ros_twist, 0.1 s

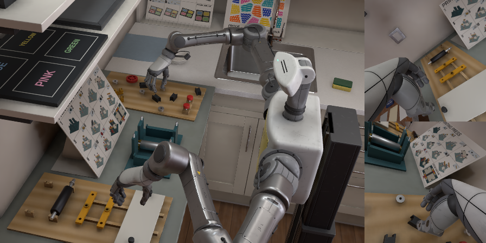R 612 -472 86, 0 0 -100, 63 78 0, 31, tips 15 27 134, 25 75 135, 6 75 135, -11 76 132. L 498 338 212, 1 0 -100, -100 0 -1, 46, tips 13 -20 134, 25 -82 136, 6 -82 135, -11 -83 131. Base. Camera 222 1268 1235, 12 -79 -60, -98 -20 6

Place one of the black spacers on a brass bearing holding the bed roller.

right_twist: {linear: {x: 0.002, y: -0.005, z: -0.025}, angular: {x: 0.00, y: 0.00, z: 0.00}}
right_gripper: {position: 0.031}
right_thumb: {thumb_x: 0.000, thumb_y: 0.000, thumb_z: 0.000}
right_index: {index_x: 0.000, index_y: 0.000, index_z: 0.000}
right_middle: {middle_x: 0.000, middle_y: 0.000, middle_z: 0.000}
right_ring: {ring_x: 0.000, ring_y: 0.000, ring_z: 0.000}
left_twist: {linear: {x: 0.000, y: 0.000, z: 0.000}, angular: {x: 0.00, y: 0.00, z: 0.00}}
left_gripper: {position: 0.046}
left_thumb: {thumb_x: 0.000, thumb_y: 0.000, thumb_z: 0.000}
left_index: {index_x: 0.000, index_y: 0.000, index_z: 0.000}
left_middle: {middle_x: 0.000, middle_y: 0.000, middle_z: 0.000}
left_ring: {ring_x: 0.000, ring_y: 0.000, ring_z: 0.000}
cmd_vel: {linear: {x: 0.000, y: 0.000}, angular: {z: 0.00}}
